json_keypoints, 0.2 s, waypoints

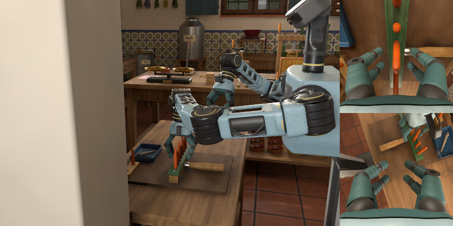R 364 -194 208, 15 47 -87, 95 -31 0, 32, tips 19 -24 131, 19 24 131, -19 24 131, -19 -24 131. L 484 -53 71, 0 0 -100, -100 -4 0, 53, tips 19 35 131, 19 -34 131, -19 -34 131, -19 34 131. Base. Camera 209 1132 579, 25 -93 -27, -97 -26 -1
{"right": {"points": [345.3, -250.5, 311.6, 339.2, -185.5, 207.6, 388.5, -201.7, 207.6], "thumb": [18.6, -23.7, 131.0], "index": [18.6, 24.3, 131.1], "middle": [-18.6, 23.7, 130.9], "ring": [-18.6, -24.1, 131.4]}, "left": {"points": [483.6, -53.5, 191.2, 447.5, -54.7, 71.0, 520.8, -52.1, 71.4], "thumb": [18.6, 35.3, 130.6], "index": [18.6, -34.3, 130.9], "middle": [-18.6, -34.5, 131.0], "ring": [-18.6, 33.9, 131.0]}, "base": [0.0, 0.0, 0.000]}

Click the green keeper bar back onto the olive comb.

{"right": {"points": [345.4, -250.5, 311.5, 339.4, -185.5, 207.5, 388.5, -201.7, 207.4], "index": [18.6, 24.5, 131.1], "middle": [-18.6, 23.5, 131.0], "ring": [-18.6, -24.2, 131.3]}, "left": {"points": [483.7, -52.7, 237.5, 439.1, -54.1, 117.4, 529.0, -50.9, 117.7], "thumb": [18.6, 43.1, 131.1], "index": [18.6, -43.0, 130.7], "middle": [-18.6, -43.1, 130.8], "ring": [-18.6, 42.9, 131.0]}}
